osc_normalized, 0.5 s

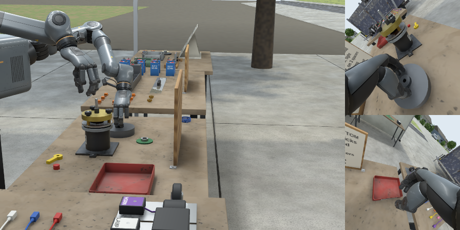R 672 -224 292, 1 0 -100, 97 -25 0, 33, tips 17 22 123, 26 71 125, 6 72 125, -13 41 67. L 522 211 52, 0 0 -100, -46 89 0, 50, tips 16 -13 124, 27 -80 125, 6 -80 125, -13 -40 66. Base. Camera 1490 -1343 591, -40 87 -27, 91 42 1

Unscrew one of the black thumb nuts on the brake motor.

[0.000, 0.000, 0.000, 0.000, 0.000, 0.000, 0.32, 0.000, 0.000, 0.000, 0.000, 0.000, 0.000, 0.000, 0.000, 0.000, 0.000, 0.000, 0.000, 0.049, -0.132, 0.294, -0.001, -0.001, -0.067, 0.19, -0.001, -0.043, 0.000, -0.002, 0.039, 0.000, 0.000, 0.041, 0.000, 0.002, 0.000, 0.006, 0.000, 0.000, 0.000]
